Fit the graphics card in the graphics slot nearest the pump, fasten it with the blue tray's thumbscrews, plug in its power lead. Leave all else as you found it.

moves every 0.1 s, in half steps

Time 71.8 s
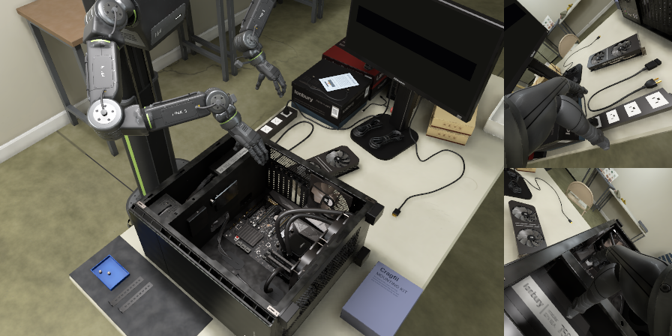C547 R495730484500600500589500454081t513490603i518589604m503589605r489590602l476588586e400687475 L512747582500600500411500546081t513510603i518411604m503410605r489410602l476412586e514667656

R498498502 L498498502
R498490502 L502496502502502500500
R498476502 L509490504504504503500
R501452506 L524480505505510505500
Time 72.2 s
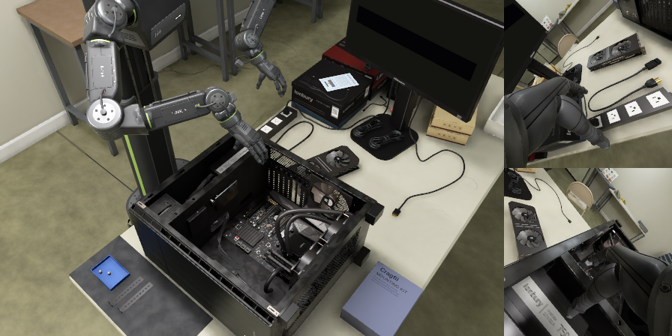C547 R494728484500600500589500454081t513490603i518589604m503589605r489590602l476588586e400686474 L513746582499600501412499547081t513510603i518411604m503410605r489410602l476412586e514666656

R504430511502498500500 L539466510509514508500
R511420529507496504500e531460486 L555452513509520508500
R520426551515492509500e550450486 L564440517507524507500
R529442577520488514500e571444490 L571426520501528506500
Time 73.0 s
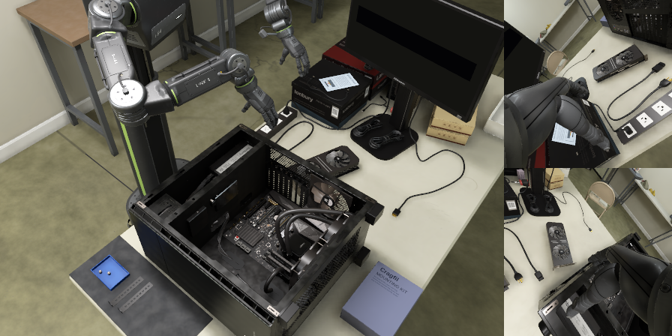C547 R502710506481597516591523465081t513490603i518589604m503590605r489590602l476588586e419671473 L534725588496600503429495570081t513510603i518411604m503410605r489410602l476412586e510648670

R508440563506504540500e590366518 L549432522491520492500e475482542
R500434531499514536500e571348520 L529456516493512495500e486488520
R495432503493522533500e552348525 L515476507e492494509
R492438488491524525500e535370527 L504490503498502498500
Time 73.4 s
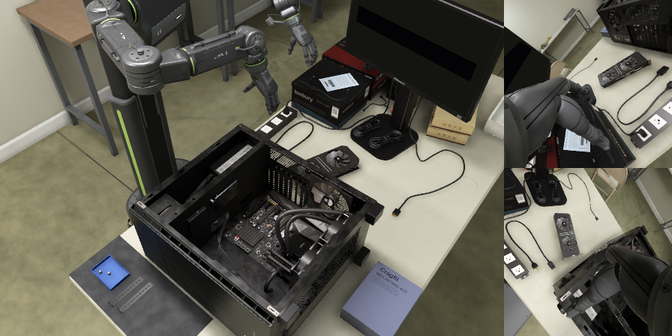C547 R502700512463591518581541458081t513490603i518589604m503590605r489590602l476588586e431649476 L539717591499600500434500575081t513510603i518411604m503410605r489410602l476412586e506646676

R491448482493520517500e518404522
R493466486494514509500e509440516
R496480491
hold
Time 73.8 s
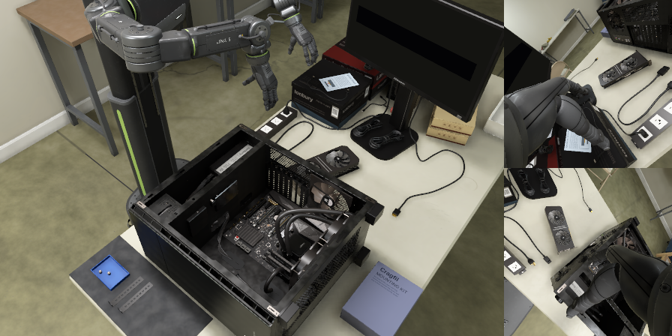C547 R501695510460590518575544451081t513490603i518589604m503590605r489590602l476588586e433636478 L539717591500600500434500575081t513510603i518411604m503410605r489410602l476412586e506646677

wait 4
R496500501
R494500501 L494498501
hold
hold
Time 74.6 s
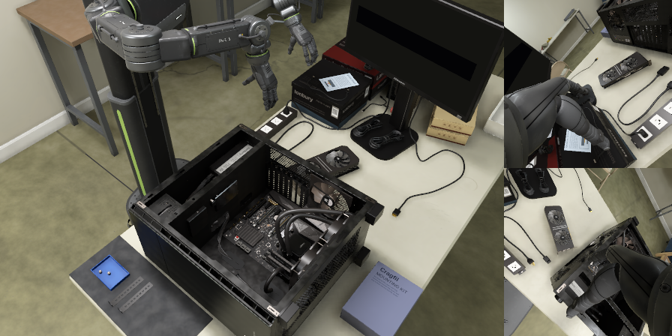C547 R501695510460590518575544450081t513490603i518589604m503590605r489590602l476588586e433636478 L539717591500600500434500575081t513510603i518411604m503410605r489410602l476412586e506646677

R496498499
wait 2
L498500500
R496510501e504512501 L496510499e503510495
R496526501e504526501 L496526499e503524495
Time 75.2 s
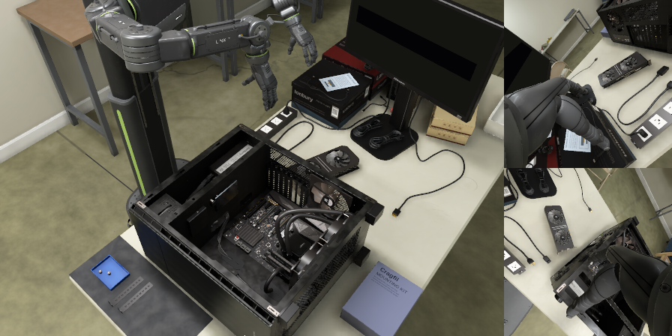C547 R501695510460590518575544450081t513490603i518589604m503590605r489590602l476588586e433636478 L539718591500600500434500575081t513510603i518411604m503410605r489410602l476412586e506647677

R498546502e504544501 L496546499e503540495
R498558500e504554501 L498558500e503552495
R498556500e504554503 L498556500e503552495
R498556500e502556500 L498554500e503554496
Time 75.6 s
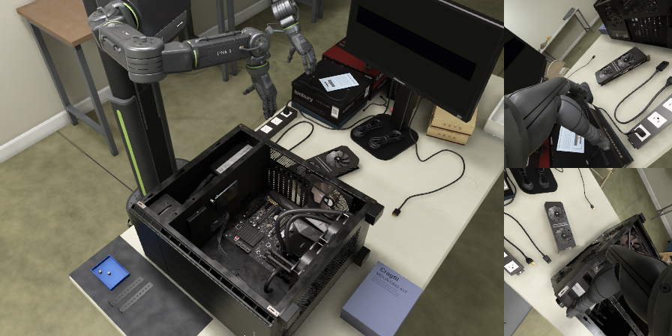C547 R501704510459590518575544450081t513490603i518589604m503590605r489590602l476588586e433644478 L539727591500600500434500575081t513510603i518411604m503410605r489410602l476412586e506654676

R496548499e502552502 L498546502e500550498
R496538499e502550502 L496538501e500548500
R496522499 Le500532498
L498510500
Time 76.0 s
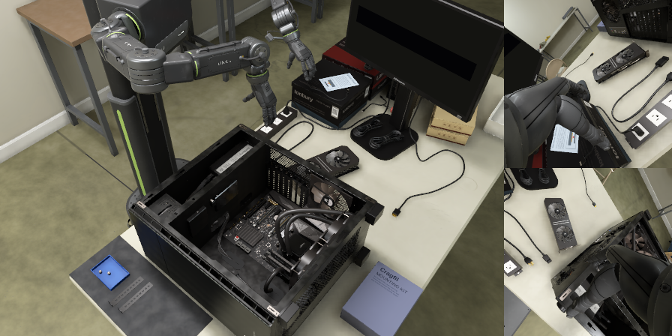C547 R501710509460590518575544450081t513490603i518589604m503590605r489590602l476588586e433651478 L539733591500600500434500575081t513510603i518411604m503410605r489410602l476412586e506662677

hold
R498502502
hold
hold
hold
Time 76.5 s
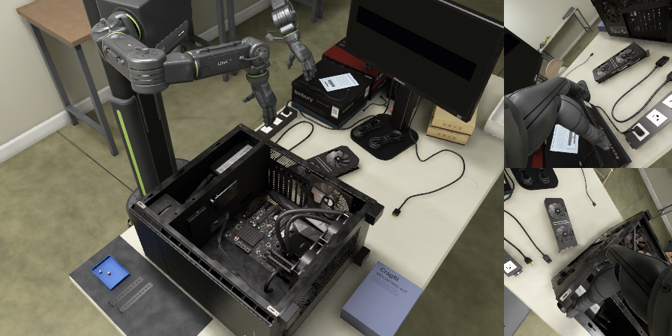C547 R501711510460590518575544450081t513490603i518589604m503590605r489590602l476588586e433651478 L539733591500600500434500575081t513510603i518411604m503410605r489410602l476412586e506662677

B503499498
B510494491
B521488481
B532482472
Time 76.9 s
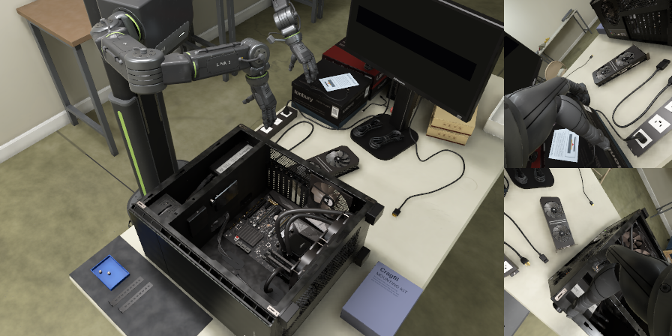C547 R501710505460590519574543448081t513490603i518589604m503590605r489590602l476588586e433652474 L541733584500600499436501577081t513510603i518411604m503410605r489410602l476412586e511662670

B541478465
B547474460
B549472457
B548473457
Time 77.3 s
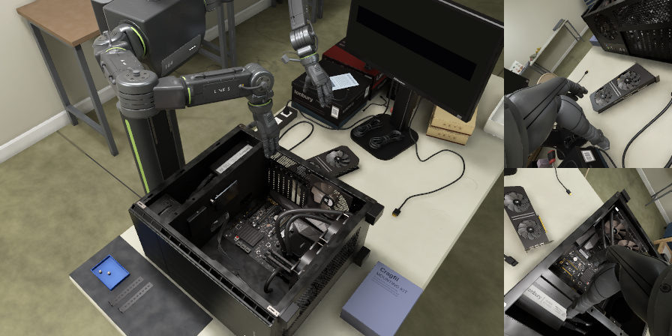C547 R502711474462589524567544441081t513490603i518589604m503590605r489590602l476588586e430652453 L551734549500600500445500583081t513510603i518411604m503410605r489410602l476412586e530662639

B544475461
L493496505 B538479467
B529484475
B518490484
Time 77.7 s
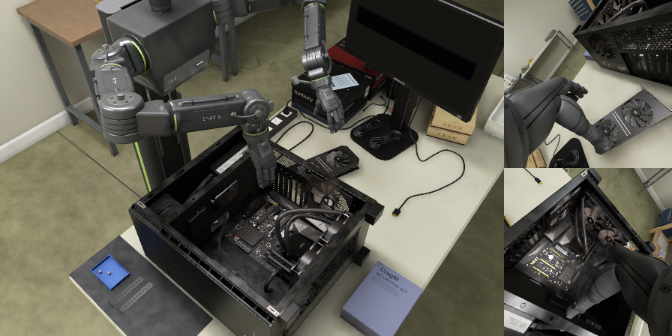C547 R499711449465590528561544434081t513490603i518589604m503590605r489590602l476588586e425651435 L555733519500600500453500588081t513510603i518411604m503410605r489410602l476412586e543662611

hold
hold
hold
hold
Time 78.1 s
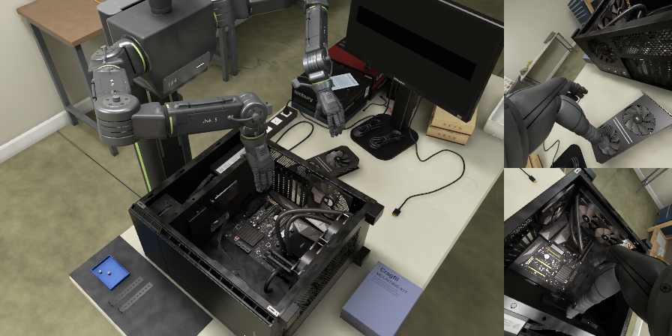C547 R498710448466590527561544434081t513490603i518589604m503590605r489590602l476588586e424651433 L554733517500600500454500589081t513510603i518411604m503410605r489410602l476412586e544662608

hold
hold
hold
hold
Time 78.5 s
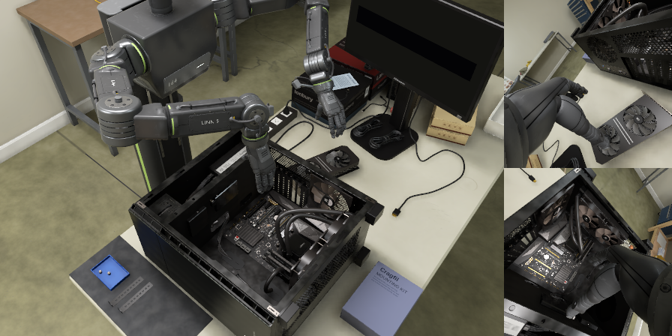C547 R498711447465590528560544434081t513490603i518589604m503590605r489590602l476588586e425651433 L555733516500600500454500589081t513510603i518411604m503410605r489410602l476412586e544662608

hold
hold
hold
hold
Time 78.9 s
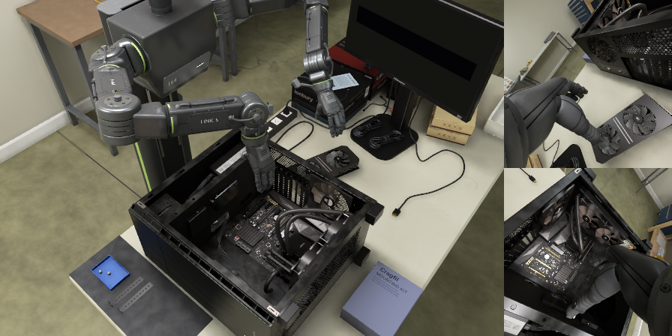C547 R498711447465590528561544434081t513490603i518589604m503590605r489590602l476588586e425651433 L555733516500600500454500589081t513510603i518411604m503410605r489410602l476412586e544662608

Rt508504501i500503499m500501500
Rt533525500i501510495m500509498r500504499l500501500
Rt549550488i503523486m500520495r498514494l497504498
Rt539570470i504527480m500531486r497519490l494508494
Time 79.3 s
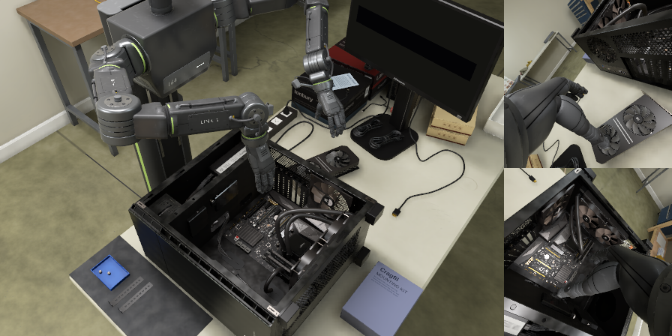C547 R498711447465590528561544434074t547513603i519599600m503600603r489596600l476588586e425651433 L555733516500600500454500589081t513510603i518411604m503410605r489410602l476412586e544662608

Rt503572461m500527484r497521487l492514488
Rt484549471i502509492m500514490r498513491l493512488
Rt487522486i501503496m500506494r499509492l495509490
Rt491507497i501499500m500499500r499504496l498503496
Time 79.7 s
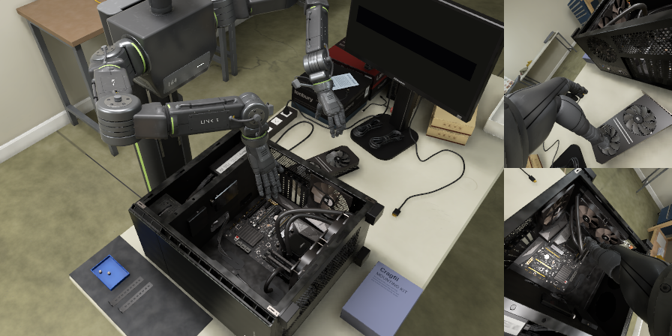C547 R498711447465590528561544434026t553583564i522618585m503626589r486617587l468601574e425651433 L555733516500600500454500589081t513510603i518411604m503410605r489410602l476412586e544662608

Rt495497506i501492507m501471516r500489508l499500500
Rt491491511i502484513m501426509r503446516l503474514
Rt485485513i502481513m501414471r506418489l511440505
Rt481486508m501444449r505433454l513435475
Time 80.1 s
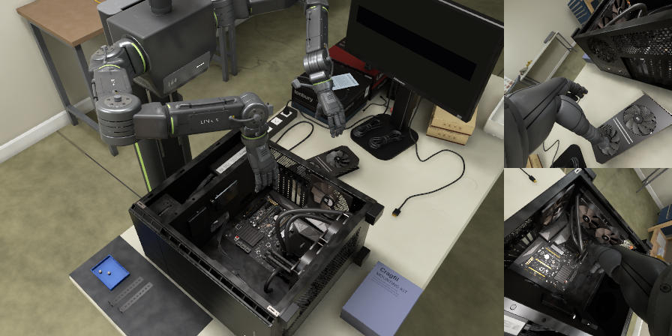C547 R498711447465590528561544434000t541576576i524603597m504551595r488561599l474571588e425651433 L555733516500600500454500589081t513510603i518411604m503410605r489410602l476412586e544662608

Rt487491503i500492504l508460461
Rt494495501i500494503l505490469
Rm500500496
Rt500498501r500501495l501501495
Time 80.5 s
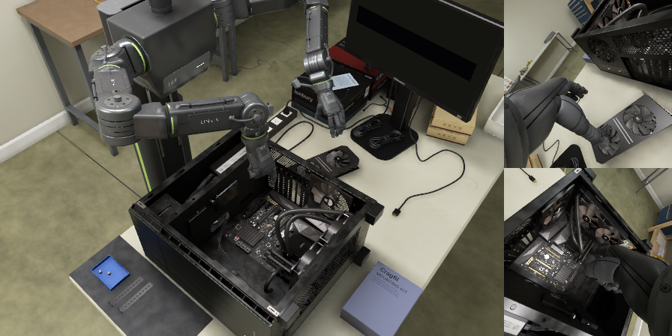C547 R498711447465590528561544434000t528567579i524593601m505534554r492531553l481531548e425651433 L555733516500600500454500589081t513510603i518411604m503410605r489410602l476412586e544662608

Lt500502499i500498499
Rr500500498 Lt500507497i500491496m500495498r500498499l500499500
Rt499500500r500500499 Lt500514492i500486492m500487493r500492496l499495497
Lt499516490i500482488m500485491r500484490l499489491
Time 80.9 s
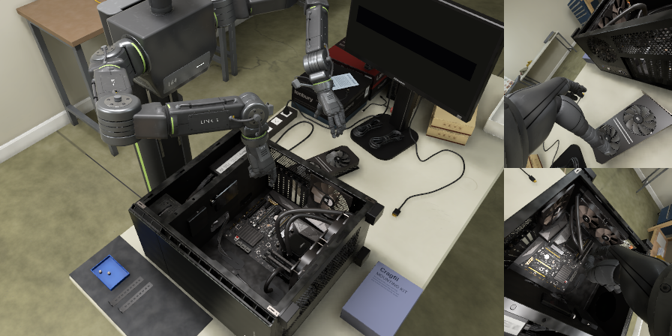C547 R498711447465590528561544434000t528565580i524592602m505533554r492531549l482532546e425651433 L555733516500600500454500589081t513518600i518404601m503405603r489407601l476411585e544662608

Lt498513490i500486489m500486489r500483488l499487488
Lt499508493i500491492m500490492r500489491l498487487
Lt501503496i500498497r500494495
Lt501501498i500497495m500498498
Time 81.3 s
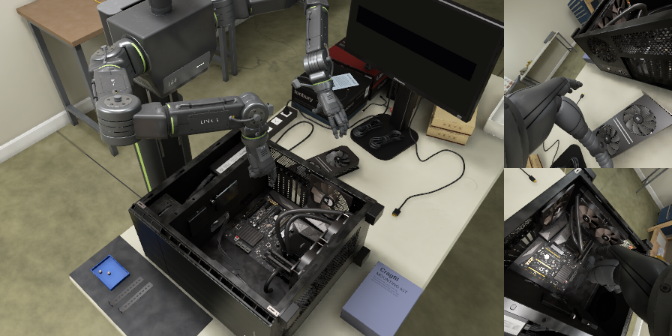C547 R498711447465590528561544434000t527565580i524592602m505533554r492531549l482532546e425651433 L555733516500600500454500589081t512531590i517393595m503390592r489390589l474396572e544662608

Li500499497
Li500497495
R496502501 L498502502t500498502i500500499m500502502r500502501l501501502
R495512503e504494503 L496514501
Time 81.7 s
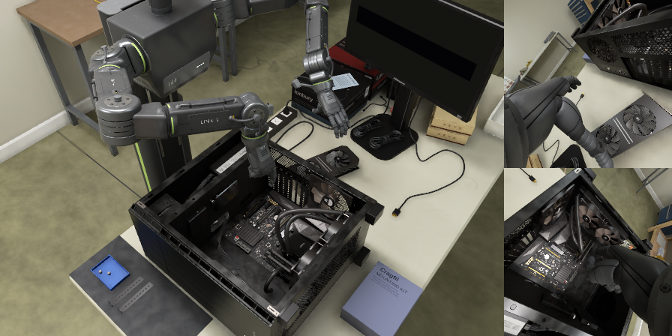C547 R498711447465590528561544434000t527565580i524592602m505533554r492531549l482532546e425651433 L555733516500600500454500589081t512531589i517391590m503390591r489390588l474395570e544662608

R491530504e504492503 L495534503r500502501
R491558506e511488506 L493566503i500501501
R488584508e512506502 L493594505
R489606506e515530499 L491612506
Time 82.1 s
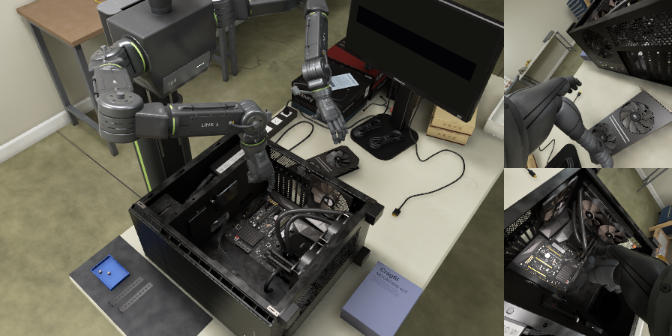C547 R497719448465590527561544434000t527565580i524592602m505533554r492531549l482532546e426650434 L554742517500600500454500589081t512529591i517392592m503392593r489391589l475396571e545666606

R491620504e519550498 L491614506
R493628503e523568498 L491594506
R495628503e522576500 L493568505
R496624501e522576502 L493538503
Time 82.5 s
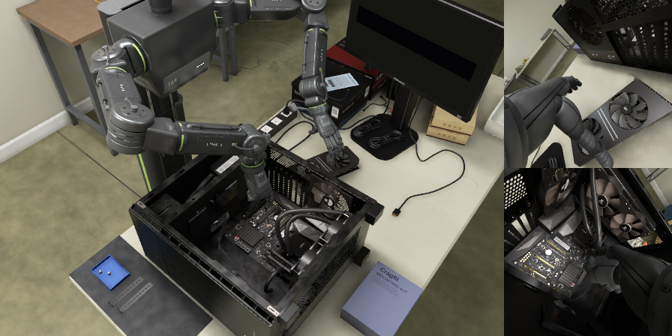C547 R497739448465589528560544434000t527566580i524592602m505533554r492531549l482532546e429660434 L554758517500600500454500589081t512529591i517393592m503392593r489391589l475396572e546674602

R496612501e519570506
R498588502e521554508 L498504502
R498562502e515538507
R498536502
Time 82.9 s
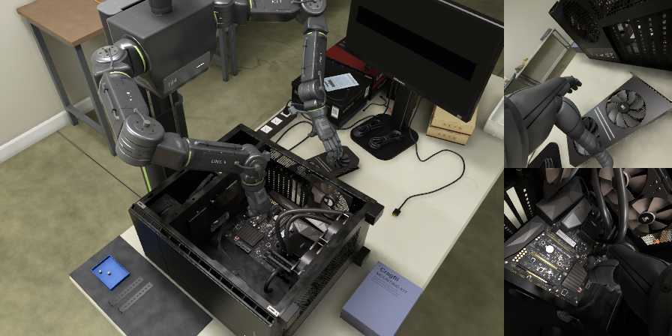C547 R496755449465589528560544434000t527566580i524592602m505533554r492531549l482532546e432669435 L553761517500600500454500589081t512529591i517393592m503392593r489391589l475396572e546676602

hold
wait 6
R498498500
hold
hold
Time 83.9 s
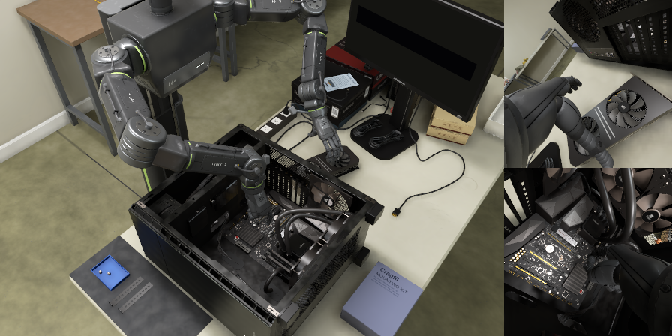C547 R496757448465590528561544434000t527566580i524592602m505533554r492531549l482532546e432670435 L553761518500600500454500589081t512529591i517393592m503392593r489391589l475396572e546675602

R500506500 L498514500500502500500
R500518500 L498530500
R500538500 L500556500
R500554498 L500574502500502500500
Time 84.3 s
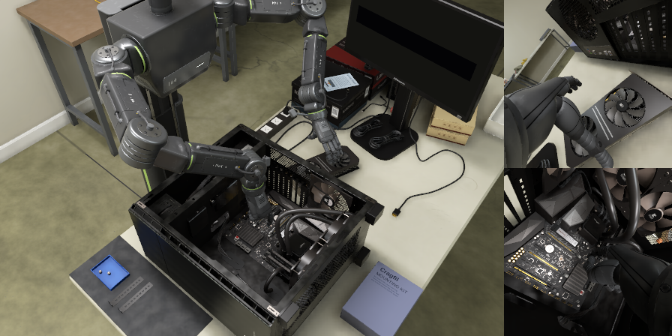C547 R497759448465590528561544434000t527566580i524592602m505533554r492531549l482532546e433672435 L554765518500600500455500589081t512529591i517393592m503392593r489391589l475396572e546678600

R498562498 L500582502
R498558498 L500580502
R496548497 L498568502
R496536499 L498554502500500498500
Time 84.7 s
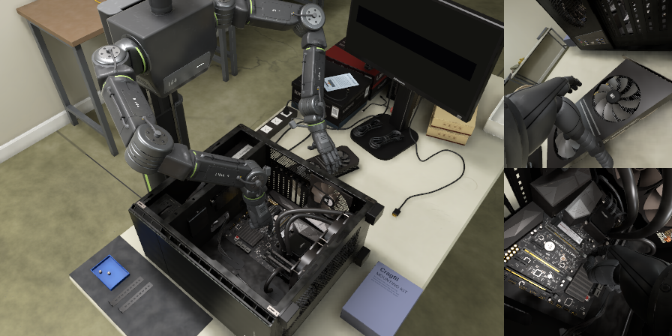C547 R497769448465589528560544434000t527566580i524592602m505533554r492531549l482532546e435678437 L554778518499600500456500590081t512529591i517393592m503392593r489391589l475396572e544686597

R496526499e511512508 L496536501
R496518499e507508505 L498522502
R494516499 L498510500
R496516499
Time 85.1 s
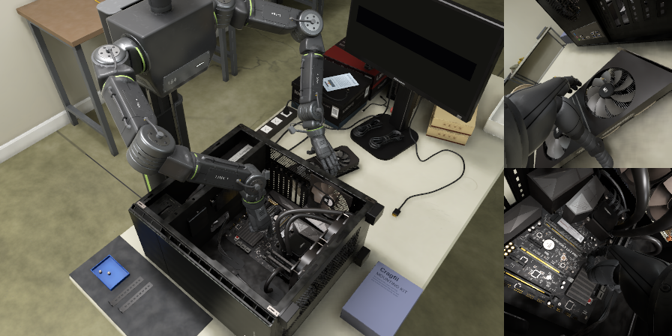C547 R497773447466590527561543433000t527566580i524592602m505533554r492531549l482532546e436680438 L554783518500600500456500590081t512529591i517393592m503392593r489391589l475396572e543690595

hold
hold
Ri501503499
hold
Ri502503499
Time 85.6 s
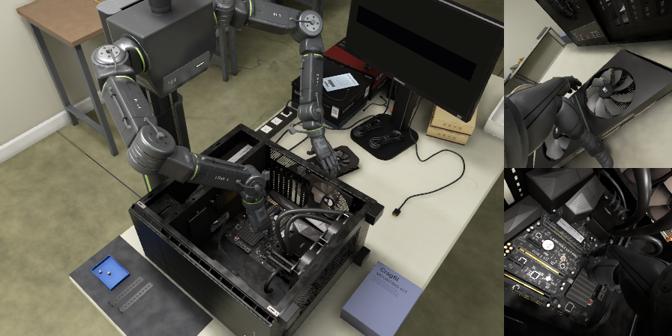C547 R497773447467590527561542433000t527566580i523590603m505533554r492531549l482532546e436680438 L554783518500600500456500590081t512529591i517393592m503392593r489391589l475396572e543690595

Ri502504499
hold
Ri502505498
Ri503505498 L500500498
Ri503506498
Ri503506498
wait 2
R495494503 Lt500496504i500505504m500506504r500504504l501503504
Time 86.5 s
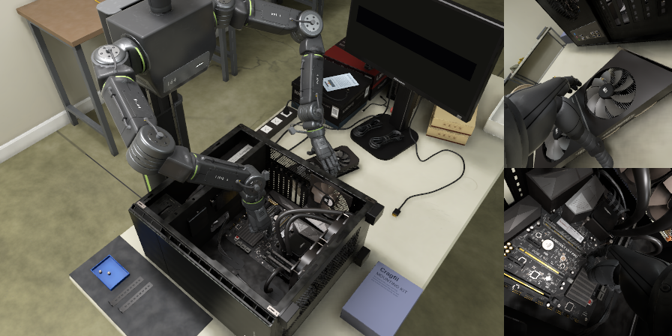C547 R497773447467590527561542433000t527566580i523590603m505533554r492531549l482532546e436680438 L554783517500600500456500590081t512529591i517393592m503392593r489392590l475396572e544690595

R495478503i503506497
R495446503i503506497 Li500505504m500505504r500505504l501504504
R493416505i500500499 Lt500498501i500505504m500505504r500506504l501504504
R491392506i498497501e479434484 Lt500498501i500505504m500505504r500506504l501504504
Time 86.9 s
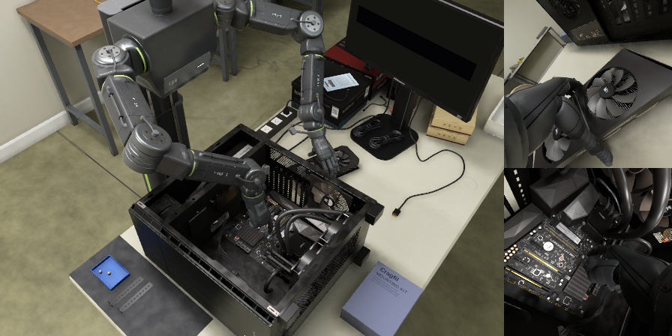C547 R496764448466590527561543433000t527566580i526595600m505533554r492531549l482532546e434676436 L554783517500600500456500590081t512524595i517399598m503399599r489399595l476402577e544690595

R491378506 Lt500498501i500506504m500505503r500505503l500504503
R493370505i499498501 Lt500497502i500502501m500506503r500505503l500504504
R493372505 Lt500496502m500506503r500505503l500504504
R493376507e473434493 Lt500496503m500501500r500504503l500505504
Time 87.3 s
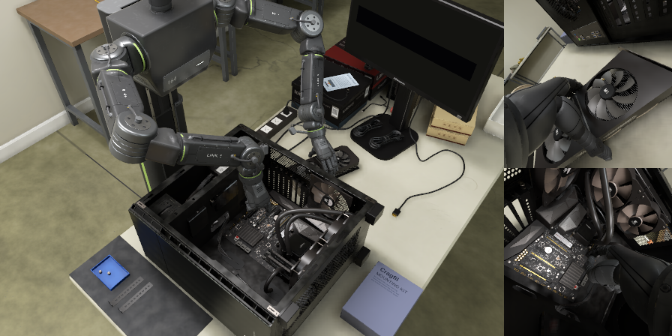C547 R495744448466590527561543433000t527566580i524593602m505533554r492531549l482532546e429664433 L554783517500600500456500590081t512520598i517401599m503404602r490404599l476407582e543690595

R493384507e480438498 Lt500496502m500499499r500499499
R493406505 Lt500496502l500506504
R495430505 Lt500497502r500499499l500505503
R495460503 Lt500497502
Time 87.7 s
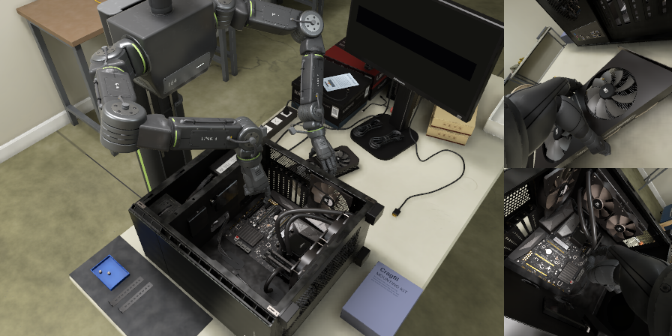C547 R495730449466590527561543434000t527566580i524593602m505533554r492531549l482532546e425656433 L554783517500600500456500590081t512516601i517400598m503402601r489402597l477414587e544690595

Lt500497502l500504502
Lt500494503
Lt500493503
Lt501493502i500505502m500502500r500501500l500495497
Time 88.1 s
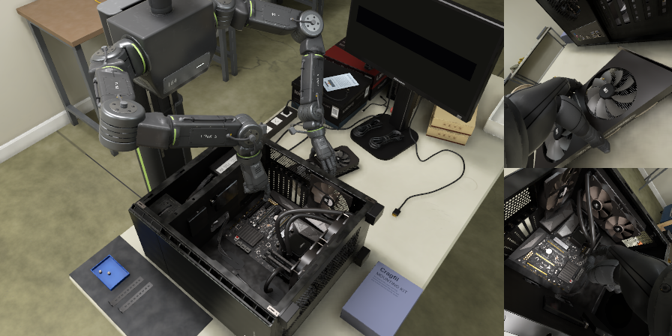C547 R494728449465590528561544434000t527566580i524593602m505533554r492531549l482532546e425655433 L554783517500600500456500590081t512513602i517400598m503402601r489402597l476416588e544690595

Lt501481504i500512505m500506502r500503501
R498498500t500499501 Lt501482504i500511504
Rt499487513i499499501m500499510r500500501 Lt500483504
Rt495464525i497498502m499508534r500501502l500500501 Lt500484503i500511504m500507501r500503501
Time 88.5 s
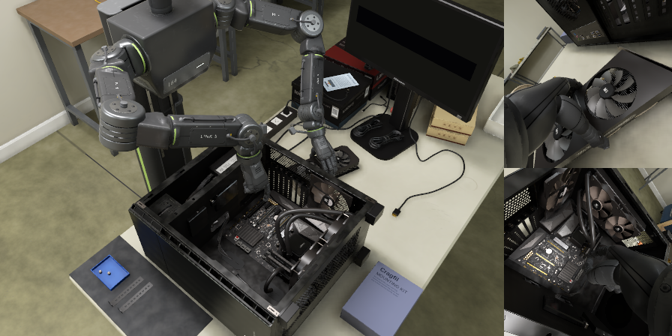C547 R494728449465590528561544434000t527558588i524592602m505532561r492531550l482532546e425655433 L554783517500600500456500590081t513510603i517402599m503403601r489402597l476410585e544690595

Rt491443523i496495503m500535547 Lt500483503
Rt489443511i497497502m500555537r500502504l501501503 Lt500482504i500512505
Rt490458500m500547516r500501503 Lt500481504m500507502r500503501
Rm502525502l500501502 Lt500479504i500513505m500508502
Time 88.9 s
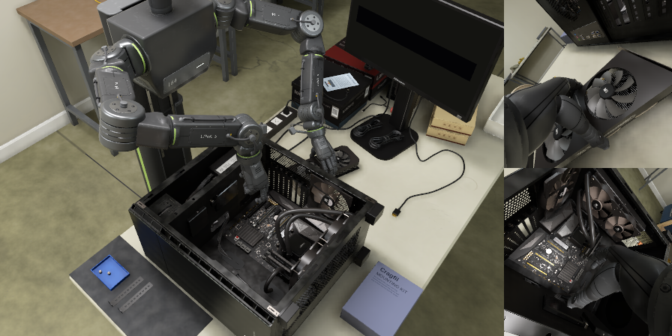C547 R494728449465590528561544434078t515496605i520589604m504585606r492533553l482532549e425655433 L554783517500600500456500590081t512510603i517402599m503403601r489403597l476410585e544690595

Rt497490497r500500502l500500501
Rm501503500l500500501 Lt500476504i500514505
R500492498500500498500t499508501i500495501m500494500r500501502 L498494502
R506478491499500494500t499510501i500489501m500489500r500501501 L498486502t500474503i500516505m500509502r500504502e505484495
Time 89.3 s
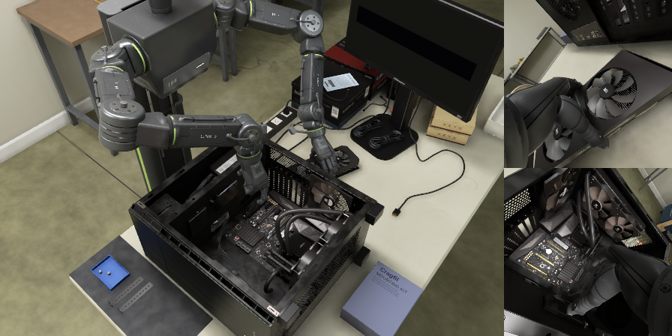C547 R495728449466590528561544434078t513495604i520585605m505585606r492534555l482532550e425655433 L554783517500600500456500590081t512509603i517402599m503403601r489402597l476410585e544690595

R515454478499500485500t500509501i500488501m500489500 L500466500500502498500t500473503m500510502
R521426465496500477500t500506500i500496500m500496500 L503438495499504494500
R526398454496500471500t500501500i500501500 L508406489498510487500t500471503i500517506m500510502r501505502
R525380448495500466500t500507501i500498500m500497500r500500499 L511384484498518479500t499469503r501506502
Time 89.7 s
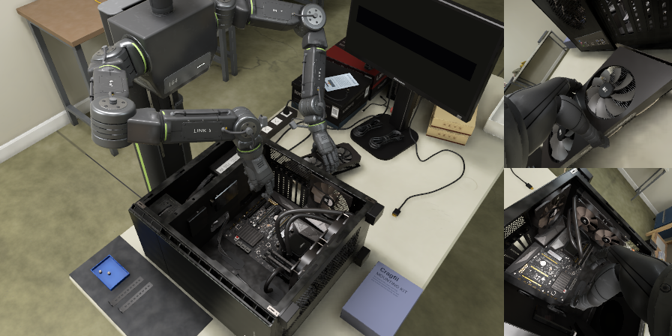C547 R499716443477594526566535433064t513502604i520578606m505578606r492534556l482532550e421652432 L555774517504600500458502591081t514509603i517403599m504404602r490404598l476410585e545685597

R525370446493498462500t500501500i500499500m500498500r499500500e455462499 L514362482500524471500
R521368447491498462500t500504500r499500500 L514356480500528467500
R516364450491498462500t500509499i500497500m500496499r500500498l500501499 L512354482501530464500e505422517
R511362455489498461500t500500499i500501500m500499500r501500500l501500500 L507360485501532464500e502424519
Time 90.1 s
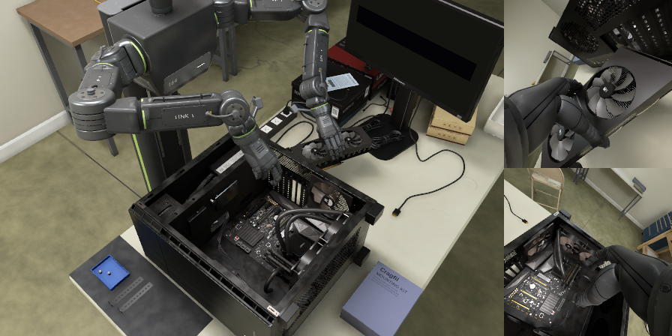C547 R504695434497598522572517433053t513510604i520575606m505574605r491534554l482533549e413646432 L558752514521598498474508596081t514509603i517403599m504404602r490404599l476410585e546673601

R506370462491496464500t500495500i500499500 L503368486502532462500e497430516
R502386468492496468500r500500501 L501380484504532462500t497468502i500518505e497446516
R498416477495498476500 L502394480506532460500e497462505
R496448487495498485500 L503408474510530461500
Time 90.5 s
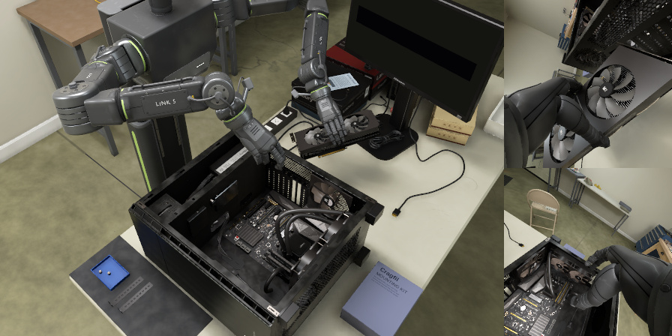C547 R505677429513598518575502434060t513503605i520575606m505575606r492534555l483533550e406642432 L560734511541591495494509599081t514509603i517403599m504404602r490404599l476410585e546664604

R497474493 L504418472510528461500
L502422470512528462500
L502422472512528462500t495468502
L499422473512528460500
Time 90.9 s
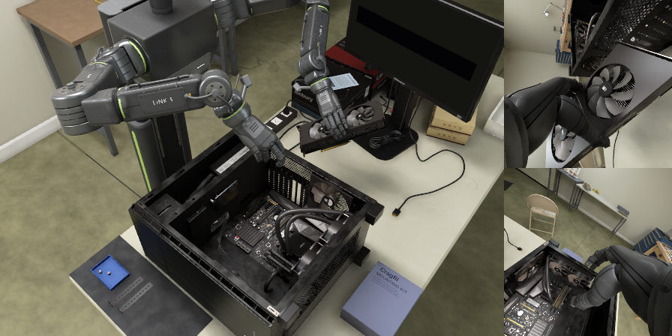C547 R506675428515597517575500434060t513503605i520575606m505575606r492534555l483533550e405642432 L562722506558581492511502599081t514509603i517403599m504404602r490404599l476410585e546658601

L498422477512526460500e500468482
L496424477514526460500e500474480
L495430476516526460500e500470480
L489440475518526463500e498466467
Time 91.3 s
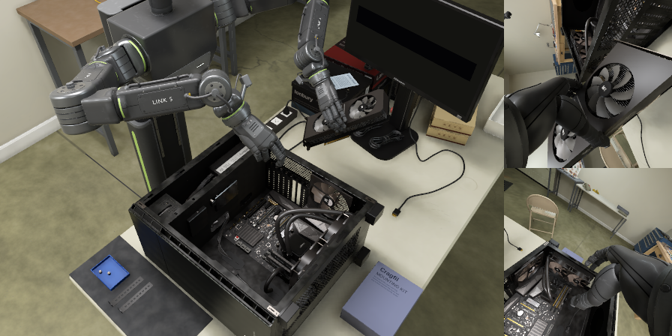C547 R506675428515597517575500434060t513503605i520575606m505575606r492534555l483533550e405642432 L562711502573567489525489596081t514509603i517403599m504404602r490404599l476410585e546653599

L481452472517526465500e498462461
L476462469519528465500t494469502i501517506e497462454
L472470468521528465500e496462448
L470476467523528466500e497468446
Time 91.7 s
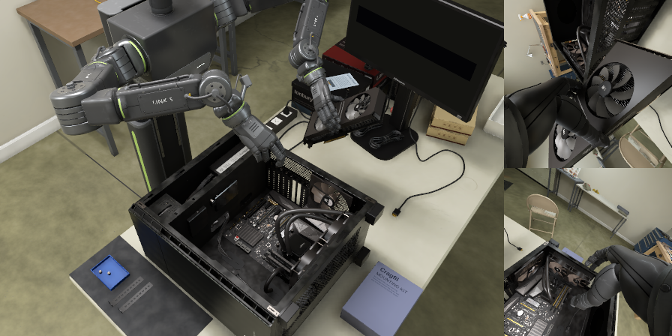C547 R506675428515597517575500434060t513503605i520575606m505575606r492534555l483533550e405642432 L559705496583554483536473589081t512508603i518403599m504404602r490404599l476410585e545647593

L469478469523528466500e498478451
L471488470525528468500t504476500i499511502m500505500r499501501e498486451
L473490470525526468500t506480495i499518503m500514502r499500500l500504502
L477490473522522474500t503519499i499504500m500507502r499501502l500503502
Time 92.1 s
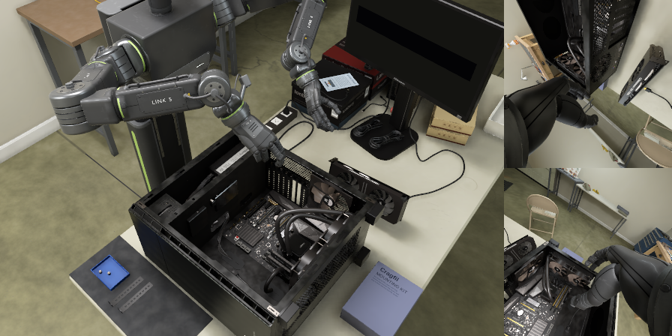C547 R505675428515597517575500434060t513503605i520575606m505575606r492534555l483533550e405642432 L555702491588541477542454578034t513471604i518428607m503420604r490408600l476413586e545643585

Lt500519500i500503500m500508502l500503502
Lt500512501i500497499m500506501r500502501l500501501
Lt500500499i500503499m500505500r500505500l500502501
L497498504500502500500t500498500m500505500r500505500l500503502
